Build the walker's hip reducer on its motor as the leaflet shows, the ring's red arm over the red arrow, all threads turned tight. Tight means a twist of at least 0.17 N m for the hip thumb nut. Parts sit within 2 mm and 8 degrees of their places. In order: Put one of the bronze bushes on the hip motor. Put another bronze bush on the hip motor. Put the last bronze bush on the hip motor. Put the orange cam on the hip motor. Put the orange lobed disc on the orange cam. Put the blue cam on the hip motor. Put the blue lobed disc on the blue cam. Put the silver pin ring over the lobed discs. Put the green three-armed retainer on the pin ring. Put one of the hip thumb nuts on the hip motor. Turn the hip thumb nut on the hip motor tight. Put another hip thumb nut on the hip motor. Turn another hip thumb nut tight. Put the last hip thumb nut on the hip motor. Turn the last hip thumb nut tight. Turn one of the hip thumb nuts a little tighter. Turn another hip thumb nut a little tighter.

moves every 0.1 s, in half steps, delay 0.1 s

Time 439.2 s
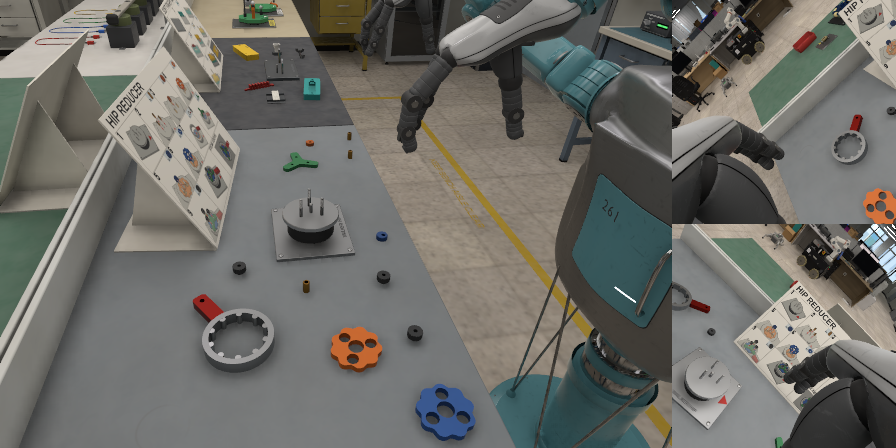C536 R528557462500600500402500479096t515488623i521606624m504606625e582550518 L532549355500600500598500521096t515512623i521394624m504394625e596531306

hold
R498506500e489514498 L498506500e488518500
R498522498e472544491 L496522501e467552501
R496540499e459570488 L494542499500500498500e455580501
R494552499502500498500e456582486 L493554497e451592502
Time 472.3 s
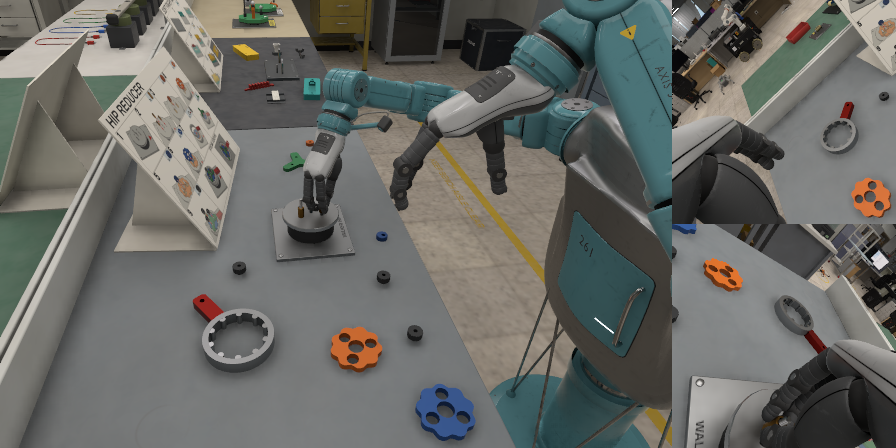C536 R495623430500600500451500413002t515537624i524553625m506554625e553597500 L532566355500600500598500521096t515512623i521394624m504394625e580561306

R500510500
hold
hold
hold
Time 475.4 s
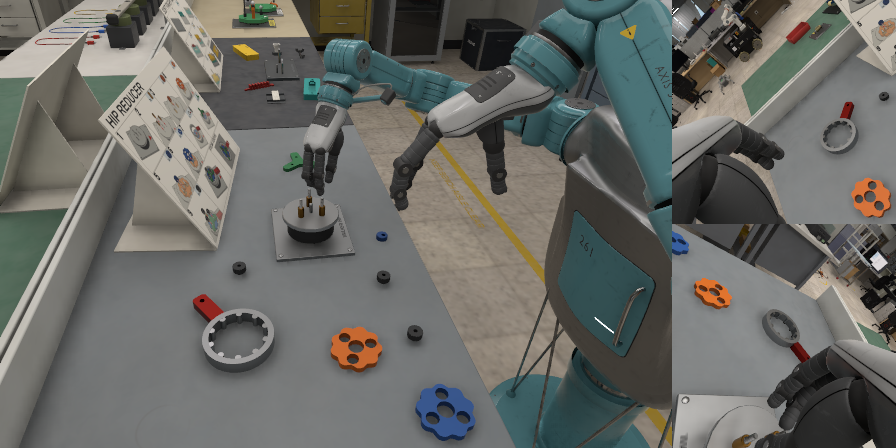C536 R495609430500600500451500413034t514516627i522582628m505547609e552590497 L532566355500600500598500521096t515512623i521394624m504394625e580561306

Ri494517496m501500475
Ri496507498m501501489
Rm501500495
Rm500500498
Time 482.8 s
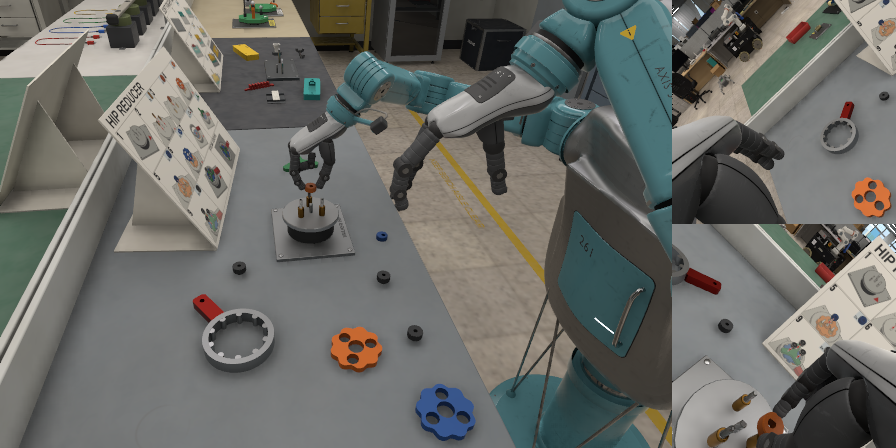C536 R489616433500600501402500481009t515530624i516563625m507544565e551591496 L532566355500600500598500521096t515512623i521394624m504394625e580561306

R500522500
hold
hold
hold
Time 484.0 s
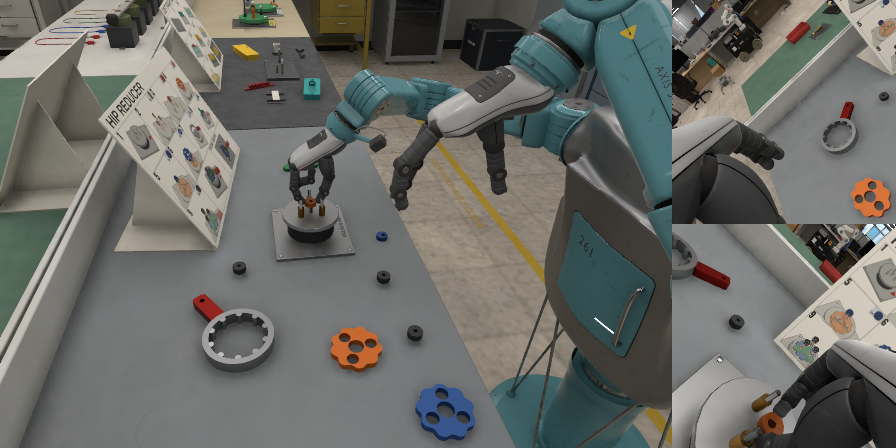C536 R489622433500600500402500482009t515530624i516563625m507544565e551594497 L532566355500600500598500521096t515512623i521394624m504394625e580561306

R500510500
R500510500
R500512500
R500512500
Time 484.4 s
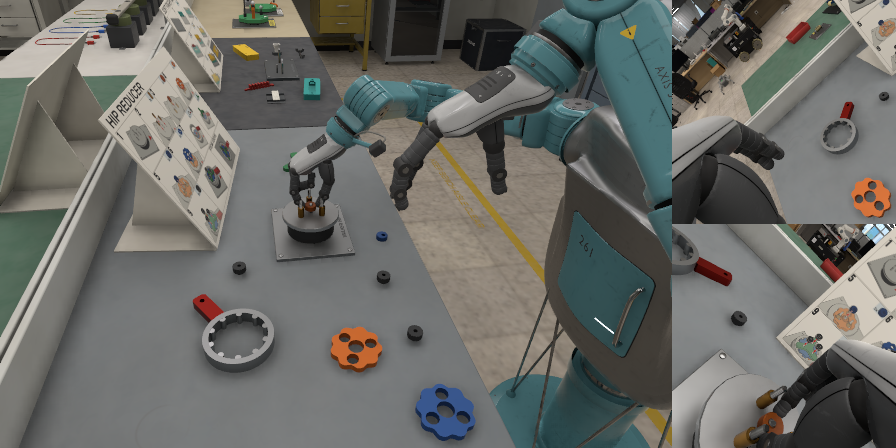C536 R489624433500600500402500482009t515530624i516563625m507544565e552595497 L532566355500600500598500521096t515512623i521394624m504394625e580561306

R500510500
R500506500
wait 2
Rt500503499i500498499
Rt499500500i500499500
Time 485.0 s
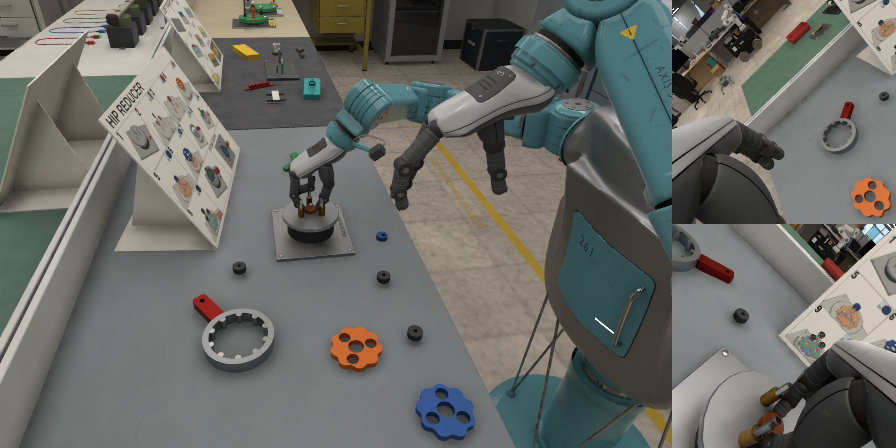C536 R489625433500600500402500482009t515530624i516563625m507544565e552595497 L532566355500600500598500521096t515512623i521394624m504394625e580561306

Rt500499500i500501500
Rt500498500i500501500
Rt500498500i500502500
hold
Rt500498500
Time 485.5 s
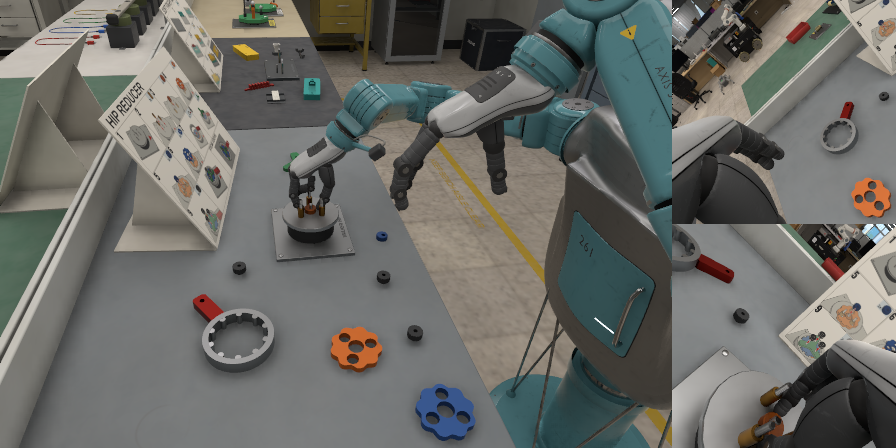C536 R489625433500600500402500482011t515528624i515566625m507544565e552595497 L532566355500600500598500521096t515512623i521394624m504394625e580561306

hold
Ri500501500
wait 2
R500480500 L502512481e517500472
R502458498t500494500i500505500 L506526460e530502449
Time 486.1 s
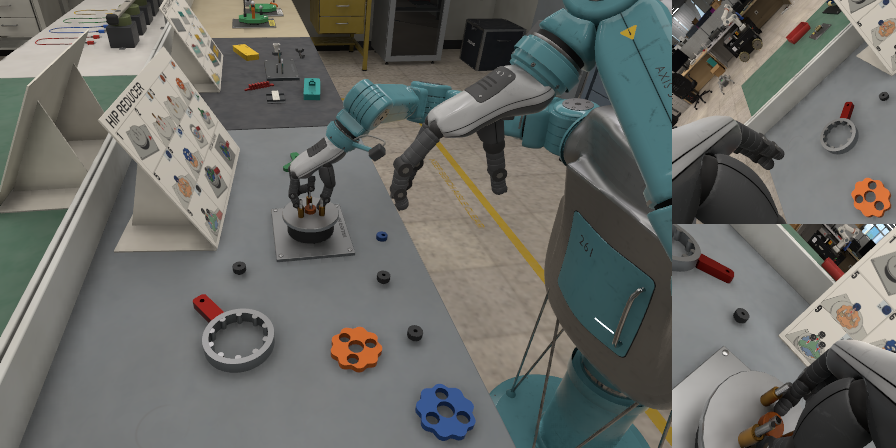C536 R489624433500600500402500482013t515527624i515566625m507544565e552595497 L532567354500600500598500521096t515512623i521394624m504394625e581561305

R506436480t500490500i500510500m500500504 L510538437e547504429
R510434459t501486500i500515500m500500506 L513548422e561508418
R519460425500498500500t501484500i500517500m500500506 L515556411e574516411
R527490394500496500500t500482500i500518500m500500505 L514558407500500502500e570530421
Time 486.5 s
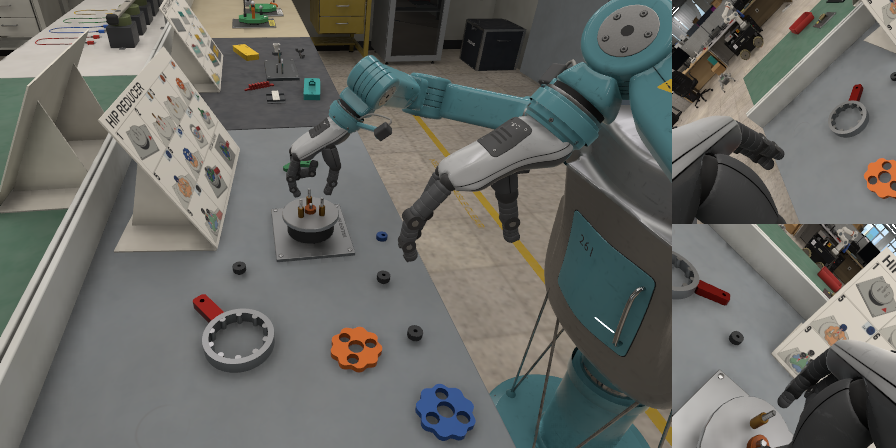C536 R491612424500600500402500481035t515513624i515581625m507544571e548589490 L535577338500600500598500521096t515512623i521394624m504394625e594563288

R531510381500494500500t500482500i500518500 L511554416
R533518379500494500500t500487500m500500502 L510546431
R533520379498494500500e476500413 L508532449
R533520381498494500500e482496410 L505522464
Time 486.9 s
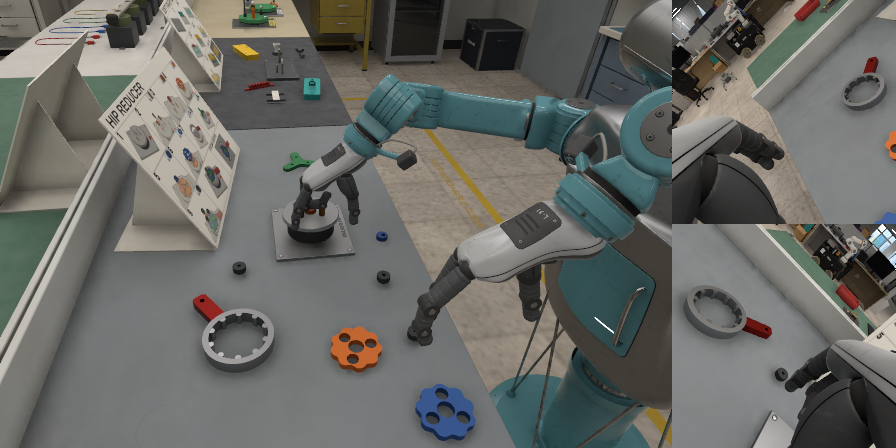C536 R498615398500600500403500477062t515495624i515599625m507544574e542589472 L537587323499600500598501521096t515512623i521394624m504394625e604571277

R533520381500494500500t500499500e489498404 L502512481
R533520381500494500500e496502401
R532520387498494500500e503502404
R528522396498496500500
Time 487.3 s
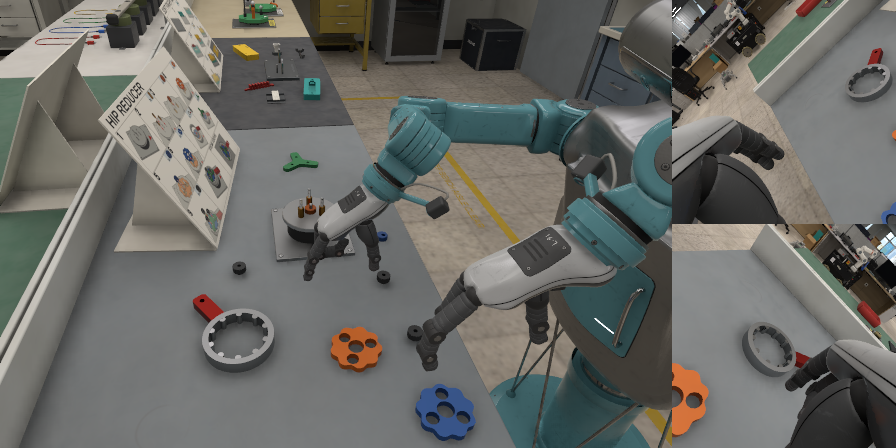C536 R506620373500600500404500473063t515494624i515600625m506544574e541589451 L538588320499600500598501521096t515512623i521394624m504394625e606572276

R523524414
R519528435500498500500
R509532463
R503532487498498500500
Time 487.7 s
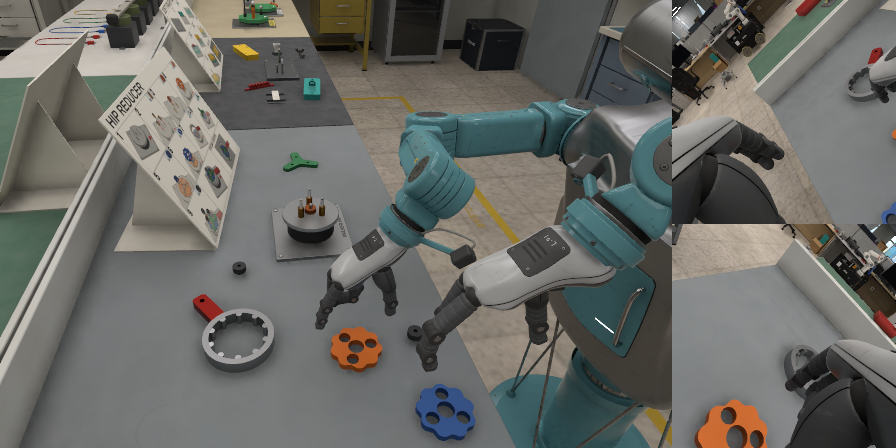C536 R510625359501600500404501471063t515494624i515600625m506544574e543590439 L538589320499600500598501521096t515512623i521394624m504394625e606572276

R500520498
R500506500
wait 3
Rt500499500i501501500m499500504
Rt500497500i504503500m499505523
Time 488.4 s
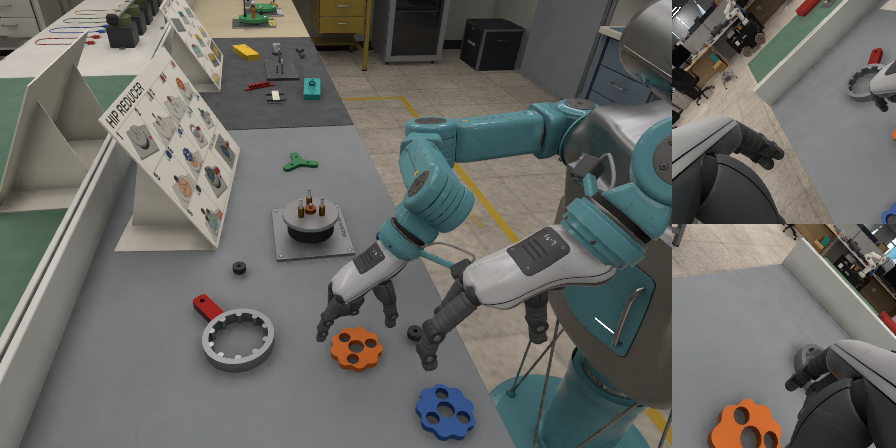C536 R510628359500600499404500471063t515494624i515600625m506544574e543593438 L538589320499600500598501521096t515512623i521394624m504394625e606572276

Rt500495499i507505499m498528544
Rt500495499i507505499m499552544
Rm500554526
Rm503534507
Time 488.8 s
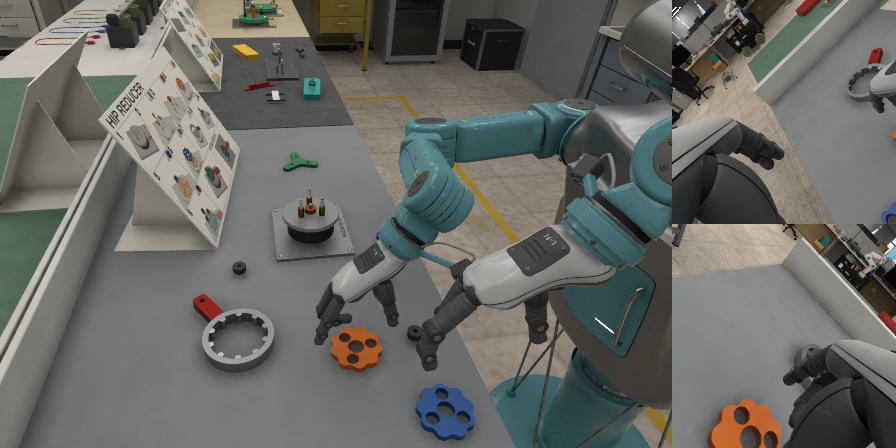C536 R510628359500600499404500471082t515490624i522604624m503568618e543593438 L538589320499600500598501521096t515512623i521394624m504394625e606572276

Rm502517500
hold
R500504500t500503501i500493502m500497500
R502522500t500505501m500495500
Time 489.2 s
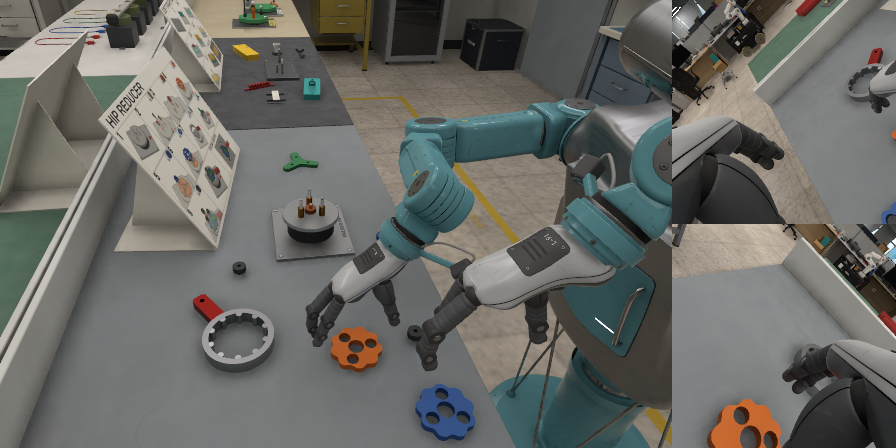C536 R510628359500600499404500471096t515488623i524606624m506606625e543593438 L538589320499600500598501521096t515512623i521394624m504394625e606572276

R502540500502500502500t500504501i500495501m500495500
R500546502t500503501i500499500m501500500
R502538500500500500500t500505501i500498500m500498500
R500524500t500502500i500500499m500499500
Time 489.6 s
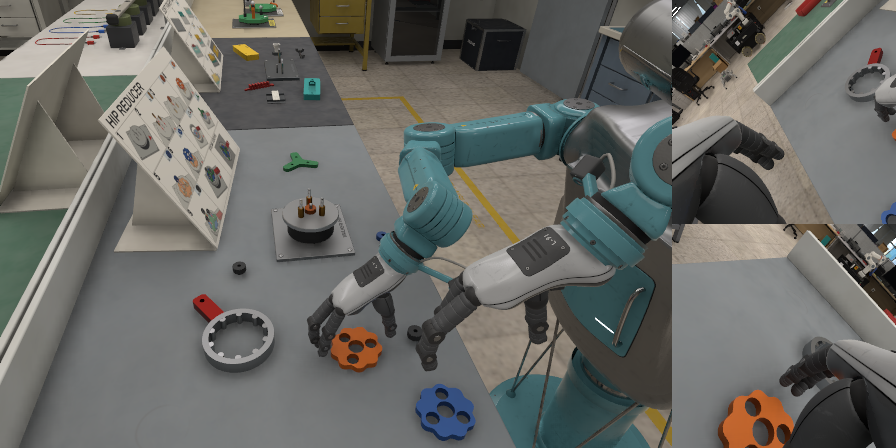C536 R510636359500600501404500471093t515493624i524600626m507600625e543598438 L538589320499600500598501521096t515512623i521394624m504394625e606572276

Rt500503501i500499500m500498500e498496502
Rt500499500i500501500m500500499
Rt500501499i500497500m500497500
Rt500507499i500491500m500491500
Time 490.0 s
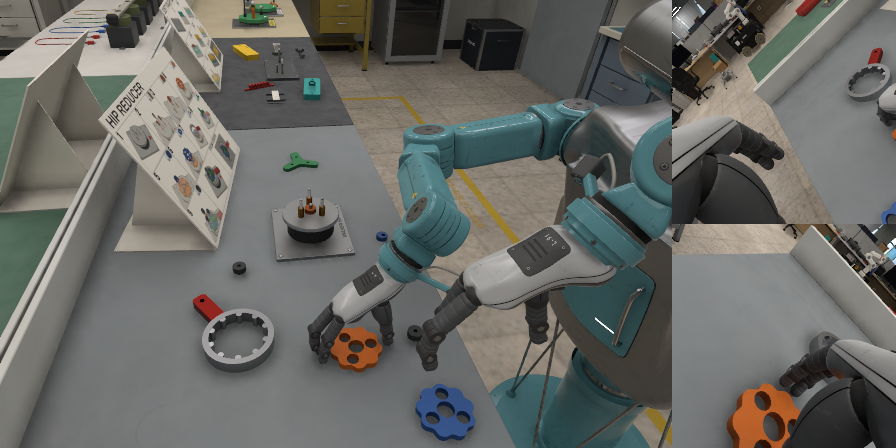C536 R510638359500600500404500471089t515495625i524599625m507599625e543597439 L538589320499600500598501521096t515512623i521394624m504394625e606572276

Rt500510500i500489500m500487501
Rt500511500i500496500
Rt500504500i500498500m500498500
Rt500506500i500496500m500498500
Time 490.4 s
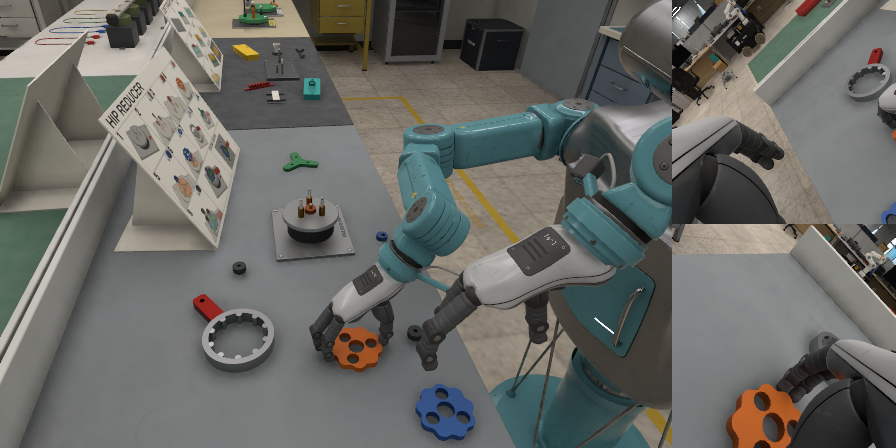C536 R510638359500600500404500471070t515504625i524589625m507589625e543597439 L538588320499600500598501521096t515512623i521394624m504394625e606572276

Rt500507500i500494500m500497499
Rt500509500i500494500m500495500
Ri500494500m500494500
Rt500509500
Ri499494500
R500498500
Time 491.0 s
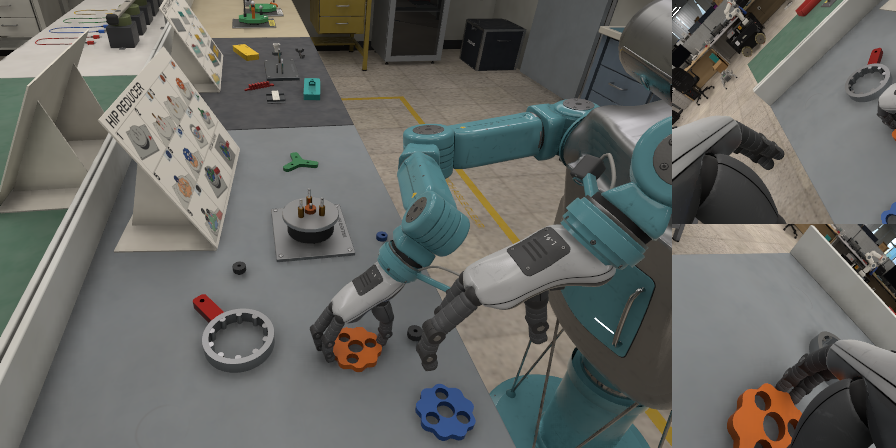C536 R510638359500600500404500471068t515506625i524588625m507588625e543597439 L538589320499600500598501521096t515512623i521394624m504394625e606572276

R500478502
R499454506500502500500
R495432524500508500500
R486420544500514500500
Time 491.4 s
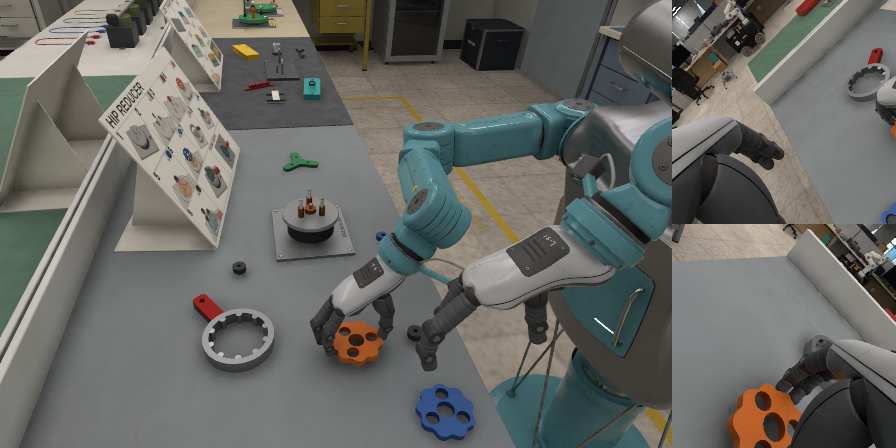C536 R510631360500600500404500472068t515505625i524588625m507588625e543593440 L538589320499600500598501521096t515512623i521394624m504394625e606572276

R479416569500520500500
R475422589500524498500
R471444606502530498500e493468567
R467466617502532500500e497480576
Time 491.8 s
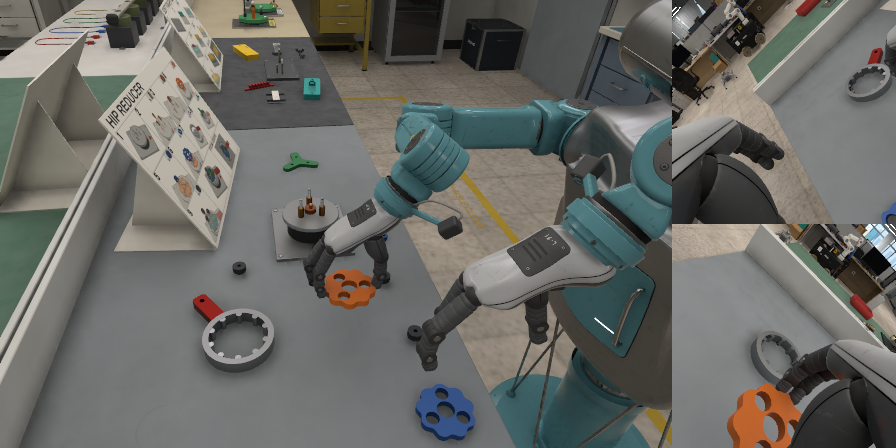C536 R505614376500600500401500488068t515505625i524588625m507588625e541586451 L538589320499600500598501521096t515512623i521394624m504394625e606572276

R466484623502532500500e500494582
R466494625500534500500e504502581
R466502623500534498500e508506580
R466500621502530498500e511504575
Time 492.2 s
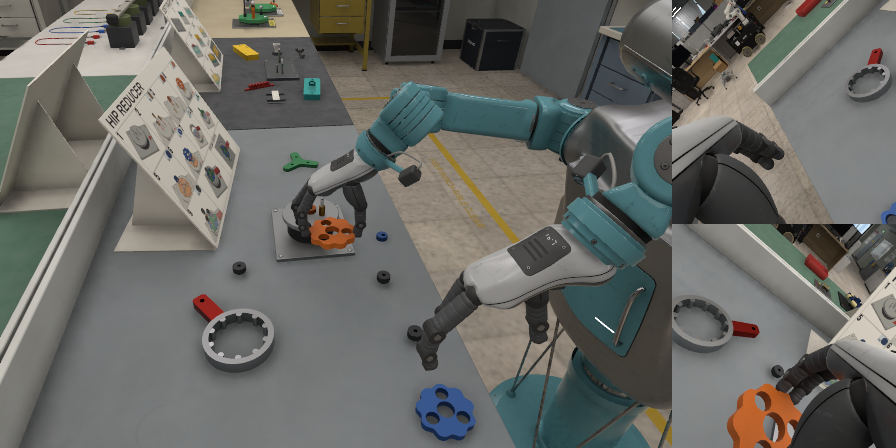C536 R498611399500600500400500510068t515505625i524588625m507588625e541585465 L538588321499600500598501521096t515512623i521394624m504394625e606572276

R467500619502526500500e514504571
R469502610502522500500e517504566
R475514589500516500500t501510500
R483526565500510500500
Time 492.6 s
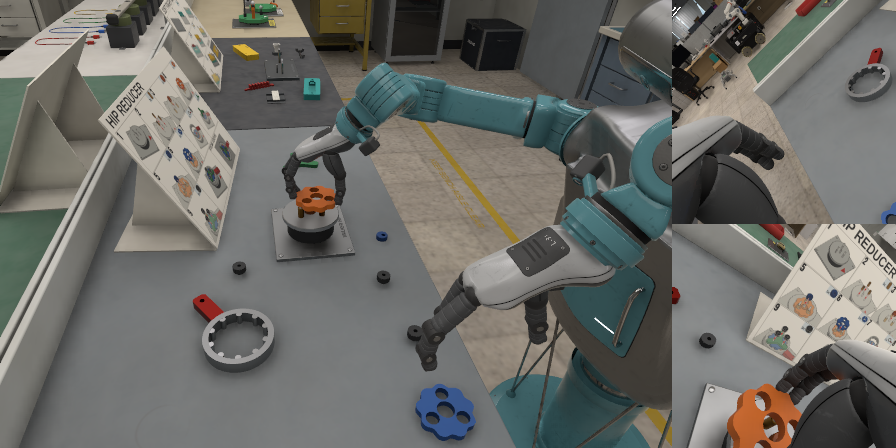C536 R491612427501600500405501531068t515505625i524588625m507588625e545587483 L538588321499600500598501521096t515512623i521394624m504394625e606572276

R491534535
R496534511
R500522500
hold
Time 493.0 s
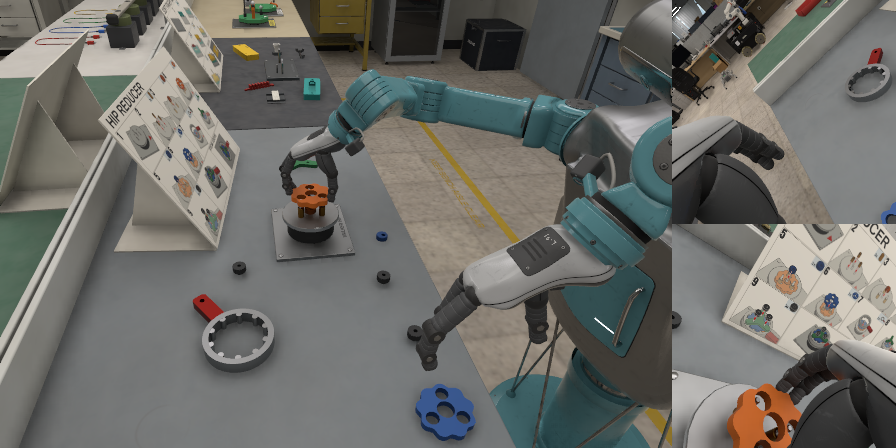C536 R489619433501600500406501533067t515505625i524588625m507588625e546591487 L538589320499600500598501521096t515512623i521394624m504394625e606572276

hold
hold
R498500498502500500500
R498500498504500499500
R498502498
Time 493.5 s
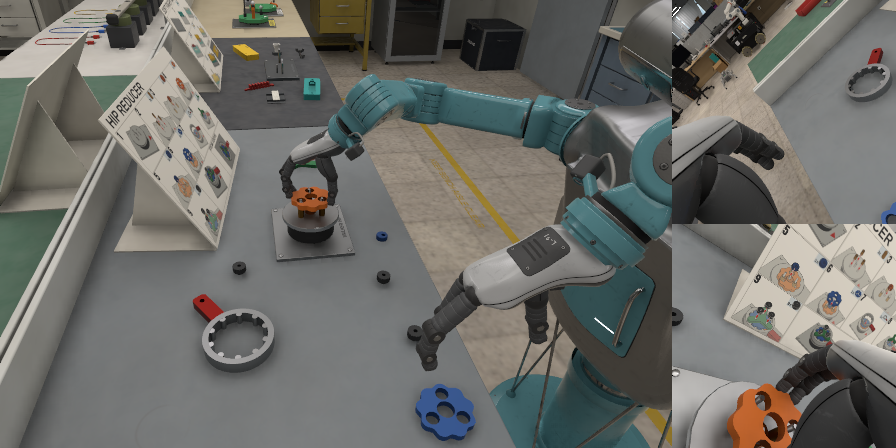C536 R488619433501600501406500533067t515505625i524588625m507588625e546590486 L538588320499600500598501521096t515512623i521394624m504394625e606572276

R498506500
R500510500
R500510500
R500510500
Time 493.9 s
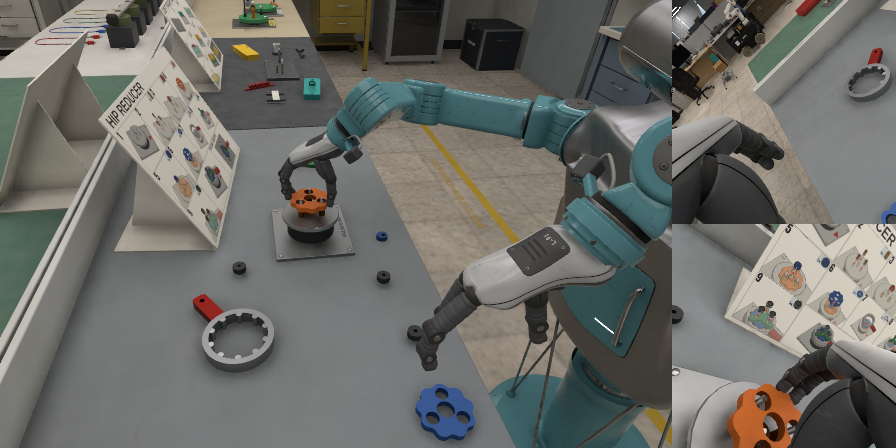C536 R488620433501600502406500533067t515505625i524588625m506588625e546591486 L538589320499600500598501521096t515512623i521394624m504394625e606572276

R500510502
R500510502
R500510500
R500510498
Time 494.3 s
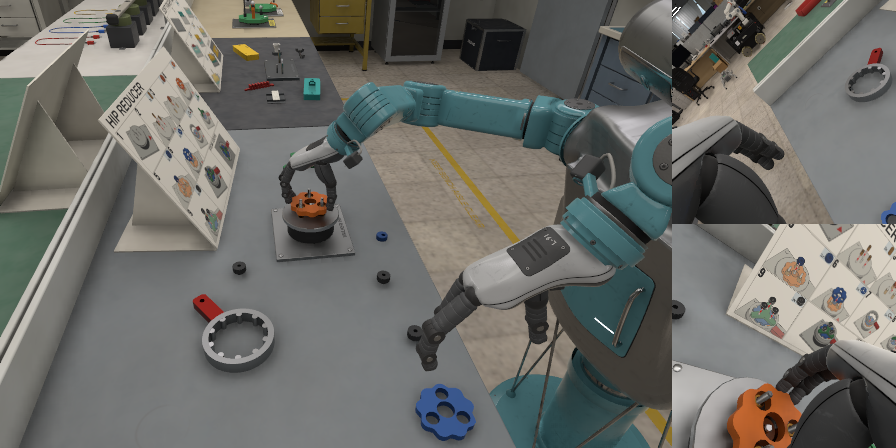C536 R488622433501600502406500533067t515505625i524588625m507588625e546592486 L538589320499600500598501521096t515512623i521394624m504394625e606572276

R500510500
R500510500
R500510500
hold
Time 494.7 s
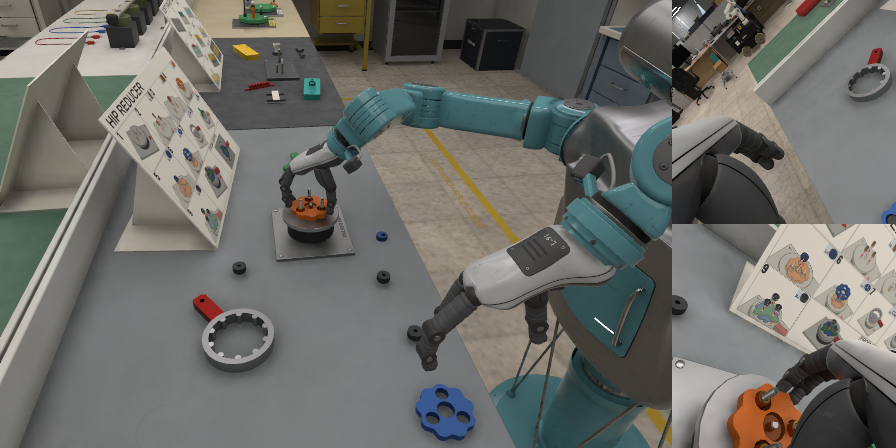C536 R488625433501600502406500533067t516505625i524588625m507588625e546594487 L538589320499600500598501521096t515512623i521394624m504394625e606572276

R500504500
hold
hold
Rt500505500i499497500m500498500
Rt500501500i500500501m500500501
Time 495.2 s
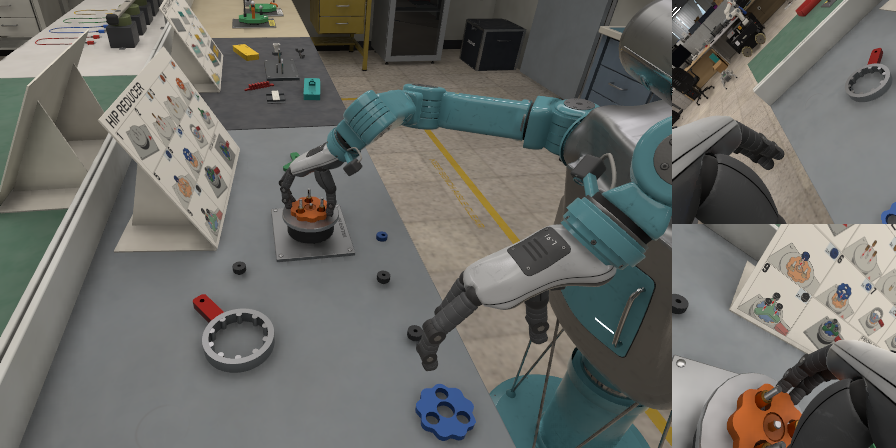C536 R488625433500600502406500533069t515504624i524588626m506588625e546594487 L538589320499600500598501521096t515512623i521394624m504394625e606572276

Rt500499500i500501500m500501500
Rt500499500i500502500m500502500
Rt500498500i500502500m500503500
Rt500498500i500503500m500504500
Rt500495500i500506500m500507500
Rt500497500i500506499m500507500
Ri500505499m500506500
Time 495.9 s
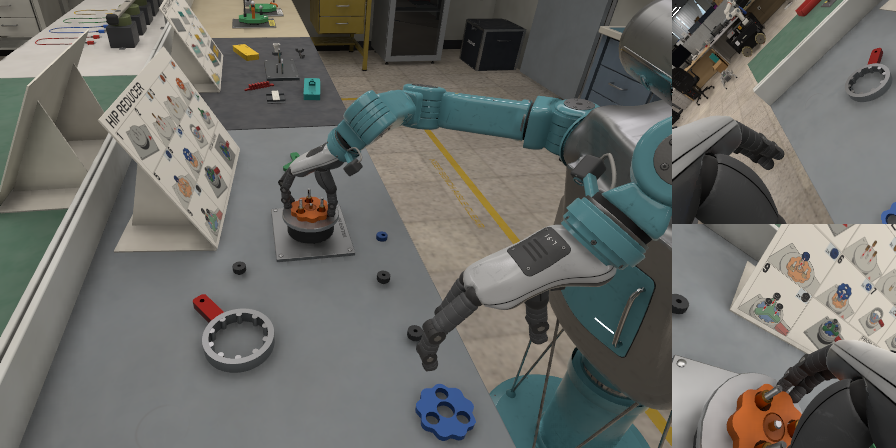C536 R488625433500600502406500533078t515500624i524593626m506592625e546594487 L538589320499600500598501521096t515512623i521394624m504394625e606572276

Ri500501500m500505500
R500502500i500499500
Rm500502501
Ri500499500
Rm500500501
hold
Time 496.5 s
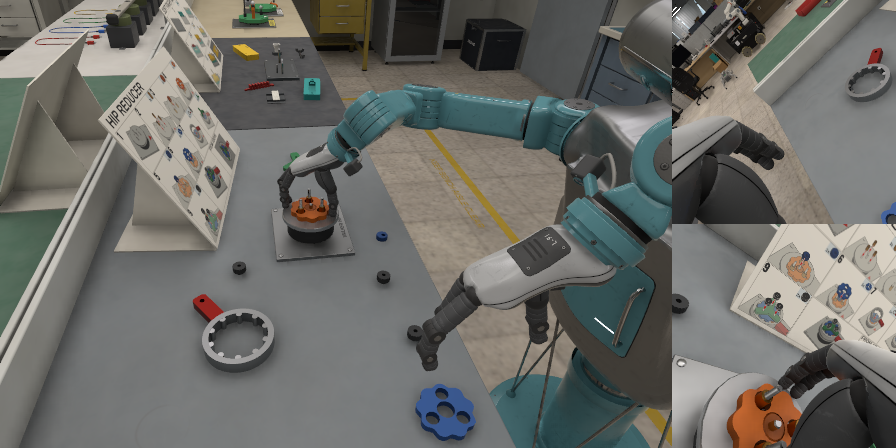C536 R488625433500600502406500533082t515499624i524595625m506596625e546594487 L538588320499600500598501521096t515512623i521394624m504394625e606572276

R500492500
R500474500m500499500
R500454500
R500442500m500498500e499466494
R500442500
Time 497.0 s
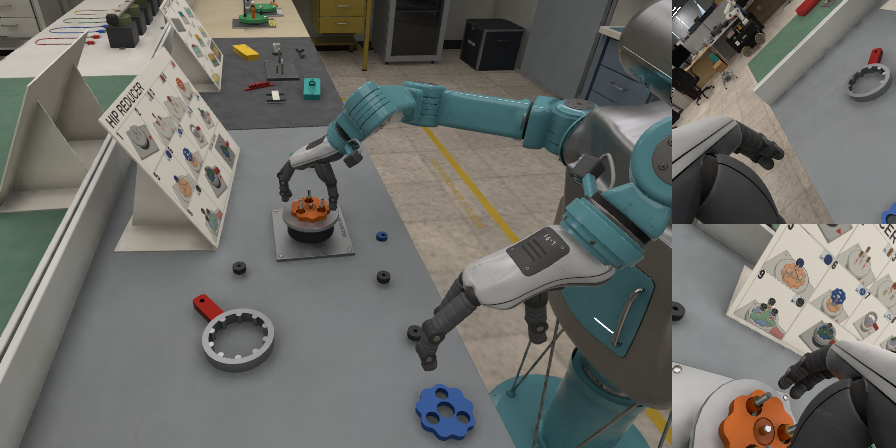C536 R488620433501600502406500533081t515499624i524595625m506596625e546591486 L538589320499600500598501521096t515512623i521394624m504394625e606572276

R500452500m500499500
R500472500
R498488500
R500498500
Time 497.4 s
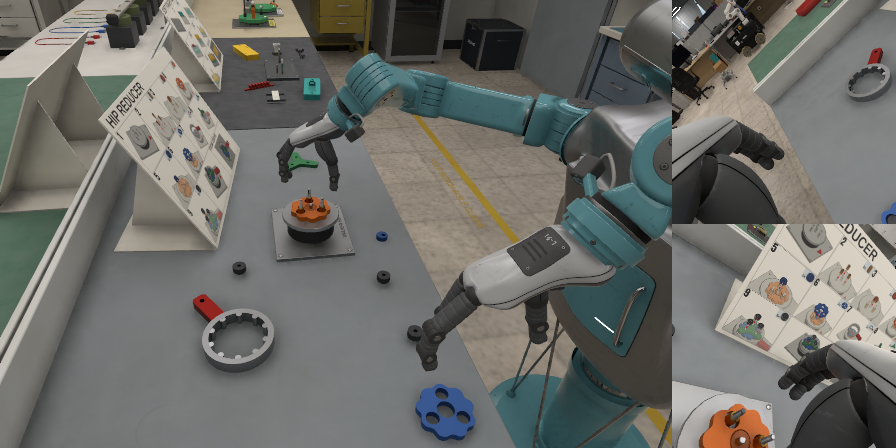C536 R488610433501600502406500533081t515499624i524595625m506595626e546586485 L538589320499600500598501521096t515512623i521394624m504394625e606572276

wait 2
Rm500499500
Rt500497500i498503500m499486497
Rt500493500i495507500m498466484
Rt500491499i493509499m499455463
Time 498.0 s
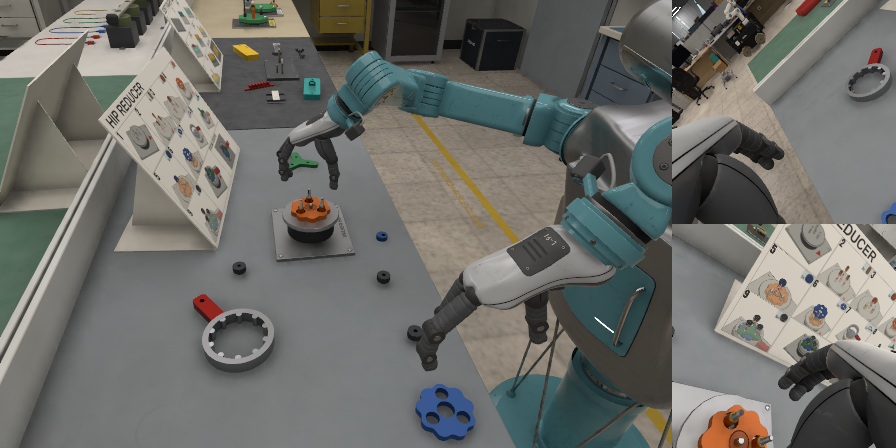C536 R488610433501600502406500533079t515497624i523597625m506585624e546586484 L538589320499600500598501521096t515512623i521394624m504394625e606572276

Rt500492499i494507499m501467457
Rm501484471
Rm501496488
Rm500498493
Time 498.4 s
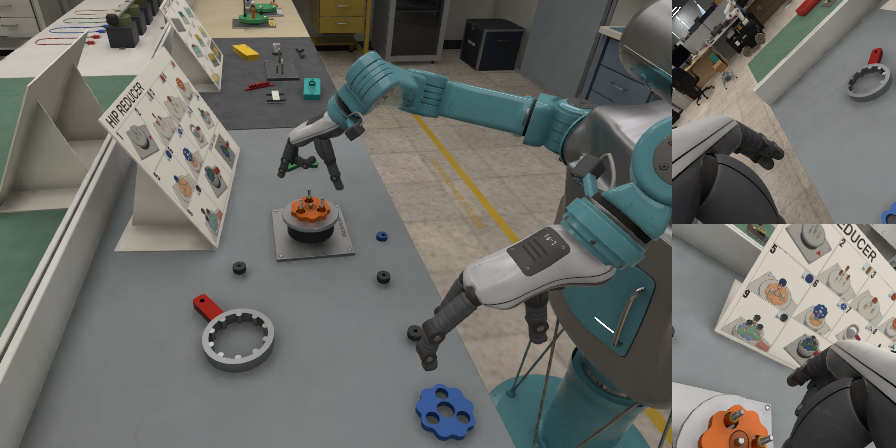C536 R488610433501600502406500533072t515488623i516605624m506544580e546586484 L538589320499600500598501521096t515512623i521394624m504394625e606572276

Rm500500495
Rt500504501i500498500
R493500493t500510502i499493501
R483500485500504500500t500515502i499488501
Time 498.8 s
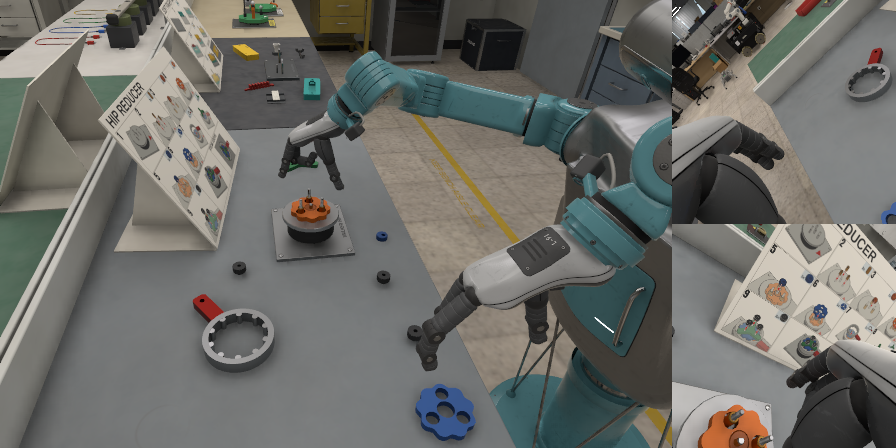C536 R488610433501600502406500533070t515488623i516603625m506544575e546586484 L538589320499600500598501521096t515512623i521394624m504394625e606572276

R498500482500508500500t500512501
R529500482500510502500i500495499e499490494
R556500485500514502500i500494499e503480505
R573500489498520500500t500502498i500491499e506470511
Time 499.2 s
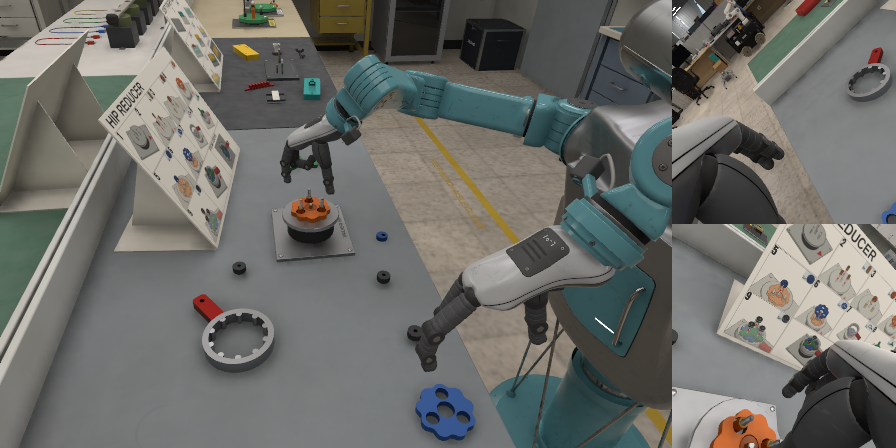C536 R491610429500600502408500539048t515504626i515590626m506544574e545583482 L538589320499600500598501521096t515512623i521394624m504394625e606572276

R582510491498524500500t500507499i500490500e509466513
R587520497500526500500t500509500i500489500e510462510
R586530501500526498500t500510500i500489500e510466508
R578538504500524498500t500510500i500494500e507476507
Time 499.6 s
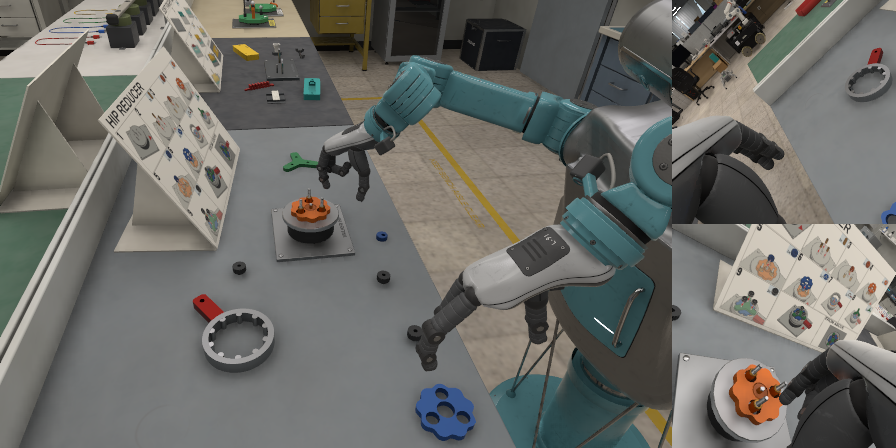C536 R506612428499600501415499552037t515510625i515579626m506544574e546578484 L538588320499600500598501521096t515512623i521394624m504394625e606572276

R566542505500520498500t500509500i500496500e507476503
R556542505500516498500t500500499i500495499e507474503
R544540503500510498500t500499500i500499500e506476499
R529538502500506498500t500503500e503484495
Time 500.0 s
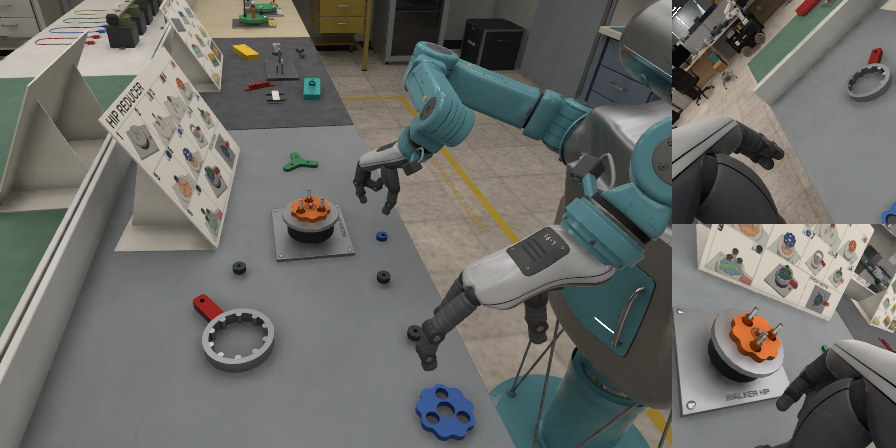C536 R521621429499600500424499564023t515520625i515571625m506544574e548572485 L538589320499600500598501521096t515512623i521394624m504394625e606572276

R515534501t500505500i500497500m500500499e502490500
R506528499t500501500i500499500m501500500e500496498
R502516500t500501500i500501500e500498498
R500508500t500501500i500502500m500500501
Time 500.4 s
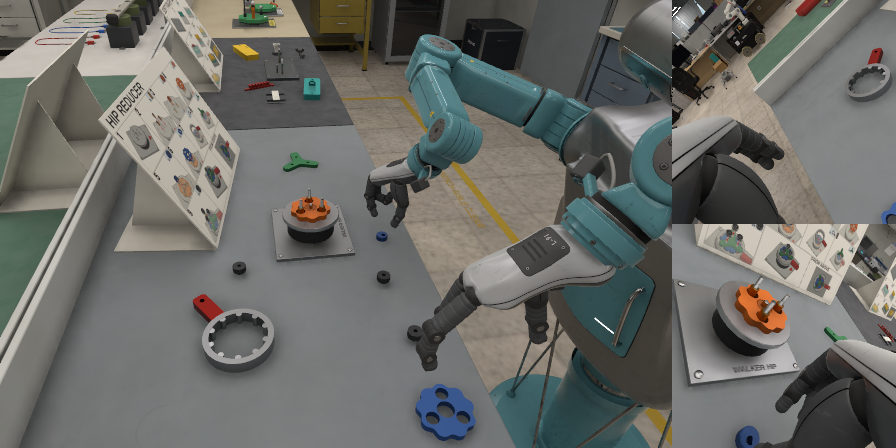C536 R525628429500600500425500566021t515521624i515570625m506544574e548570484 L538589320499600500598501521096t515512623i521394624m504394625e605572276

Ri500501500
hold
hold
R500512500e500498500
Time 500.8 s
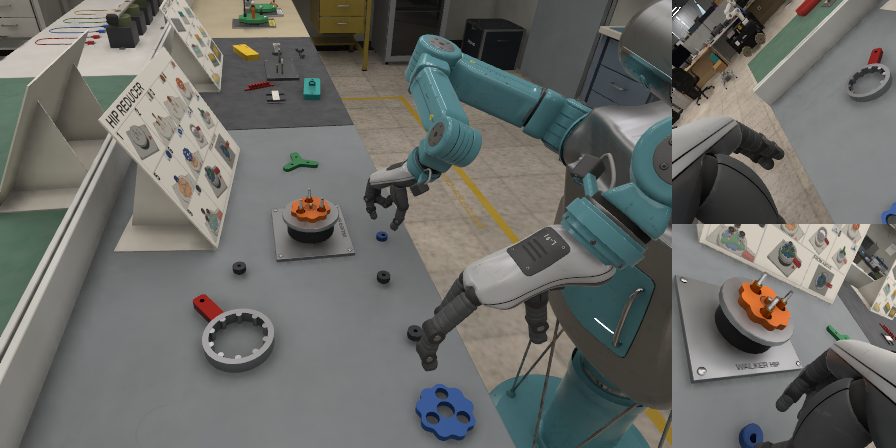C536 R525629429500600500425500566021t515522624i515572625m506544575e548570484 L538588320499600500598501521096t515512623i521394624m504394625e605572276

R500532500e500494498
R500540500e497500496
R500538500e495508497
R500526500
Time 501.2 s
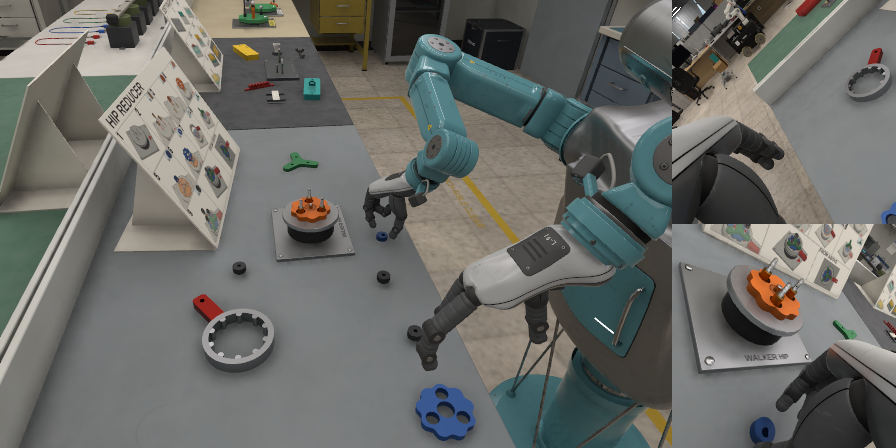C536 R525635429500600500425500567021t515522624i515572625m506544575e548570483 L538589320499600500598501521096t515512623i521394624m504394625e606572276

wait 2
Rt500501500i500499500
Rt500505500i500495500
hold
Rt500505500i500495500
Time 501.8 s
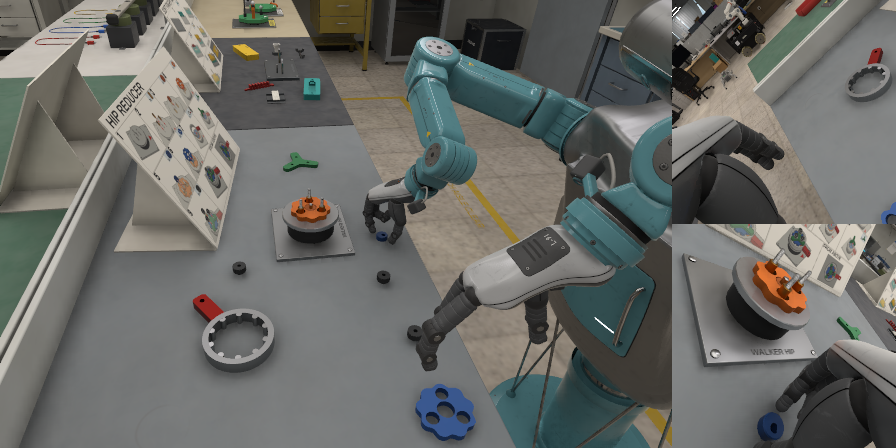C536 R525637429500600500425500566017t516525624i515569626m506544575e547571482 L538589320499600500598501521096t515512623i521394624m504394625e606572276

Rt500504500i500495500
Rt500504500i500495500
Rt499504500i500494500
Rt500501499i500497499
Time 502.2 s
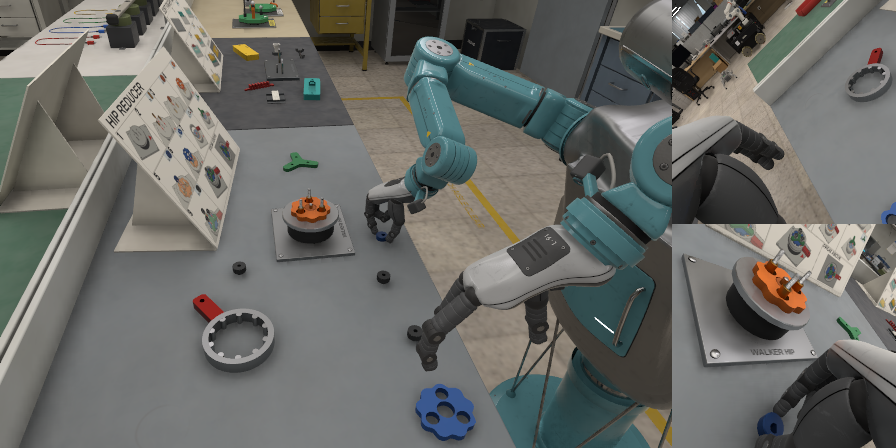C536 R525637429500600500425500566010t516529625i515564626m506544575e548571482 L538589320499600500598501521096t515512623i521394624m504394625e606572276

R500502500t500505498i501494498m500500498
Rt501507498i501493498m500500497
Rm500500497
Rm500500497
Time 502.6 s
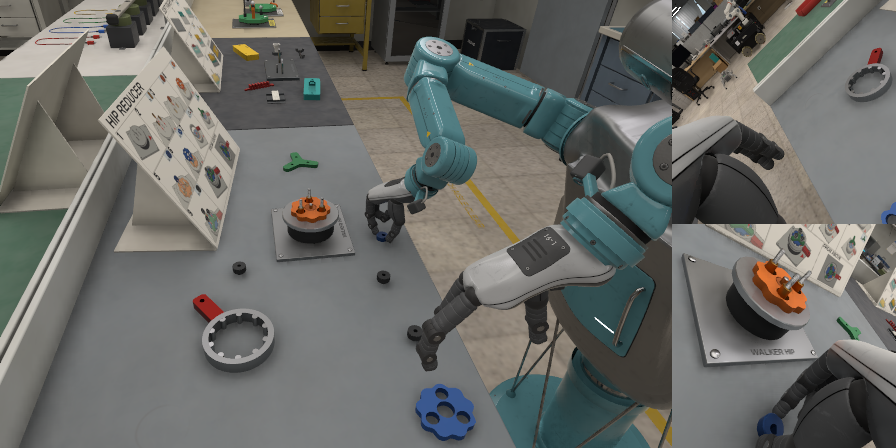C536 R525637429500600500425500566009t515529624i516563625m506544573e547571482 L538589320499600500598501521096t515512623i521394624m504394625e606572276

Rm500500497
Rm500500497
hold
R500500500m500500497
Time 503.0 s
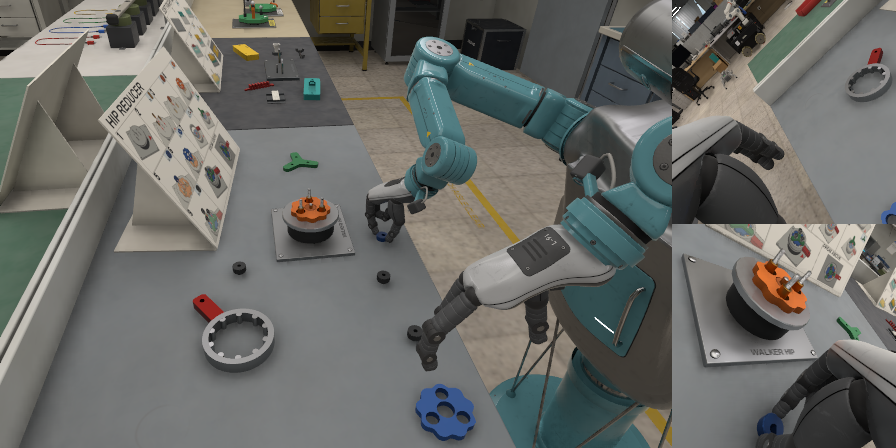C536 R525637429500600500425500566009t516529624i516563626m506544569e547571482 L538589320499600500598501521096t515512623i521394624m504394625e606572276

R500486500e505484503
R498464500e513464502 Le500502498
R496452501500490500500m500500497e518460509
R492454500500476500500e521468522
